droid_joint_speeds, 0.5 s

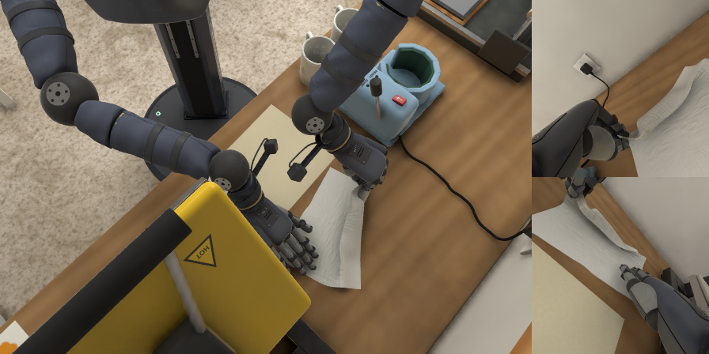R joints 71 -17 -90 51 -130 50 -154, 561 249 -12, 10 -6 -99, 63 77 1, 30, tips 56 104 74, 26 144 97, 5 154 101, -18 145 97, -40 123 85. L joints -50 133 14 118 53 -72 134, 472 439 54, 1 20 -98, -51 -84 -17, 0, tips 14 -40 125, 21 -53 126, 4 -45 124, -12 -47 122, -27 -49 109. Torso joints 690. Camera 760 238 859, -36 0 -93, 2 100 -1

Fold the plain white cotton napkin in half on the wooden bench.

[0.00, 0.00, 0.00, 0.01, 0.00, 0.00, 0.00, 0.72, 0.000, 0.000, 0.000, 0.000, 0.000, 0.000, 0.000, 0.000, 0.000, 0.000, 0.000, 0.000, 0.000, 0.000, 0.000, -0.29, 0.07, 0.12, 0.01, -0.11, -0.16, 0.27, 0.99, 0.000, 0.000, 0.000, 0.000, 0.000, 0.000, 0.000, 0.000, 0.000, 0.000, 0.000, 0.000, 0.000, 0.000, 0.000, -0.003]
